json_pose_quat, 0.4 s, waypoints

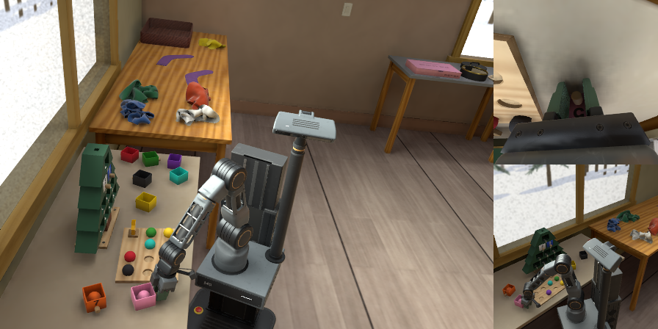R 385 -157 19, 15 -14 -98, 69 72 0, 26. Base. Camera 1379 351 1261, -83 -22 -51, -32 94 13
{"arm": {"position": [0.385, -0.157, 0.019], "rotation": [0.096, 0.372, 0.922, -0.037], "gripper": 0.026}, "base": [0.000, 0.000, 0.000]}

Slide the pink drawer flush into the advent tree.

{"arm": {"gripper": 0.000}}
